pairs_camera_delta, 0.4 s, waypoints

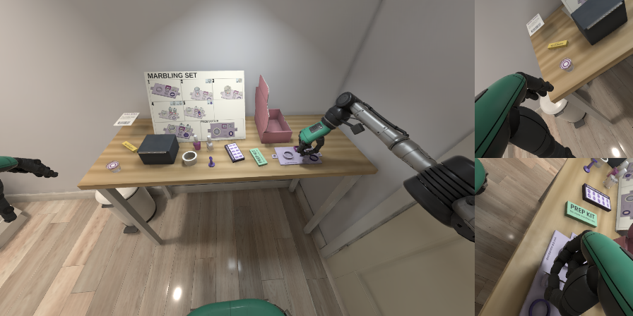R 282 -12 636, 15 71 69, -99 11 10, 0, tips 17 39 106, 19 51 107, 6 45 63, -10 43 56, -22 42 51. L -485 82 374, -2 71 70, 10 70 -71, 96, tips 15 12 123, 21 -106 124, 4 -106 125, -13 -107 122, -28 -104 102. Base. Head -6 33. Camera 481, 2 -71 -70

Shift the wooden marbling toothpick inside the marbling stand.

R: position x=+2 y=+12 z=+10 rotation rx=-0.4 ry=+0.2 rz=-2.2 thumb thumb_x=+1 thumb_y=+5 thumb_z=-3 index index_x=+1 index_y=-3 index_z=-2 middle middle_x=+0 middle_y=+0 middle_z=+0 ring ring_x=+0 ring_y=+0 ring_z=+0 little little_x=+1 little_y=-1 little_z=+0 | L: position x=+0 y=+0 z=+0
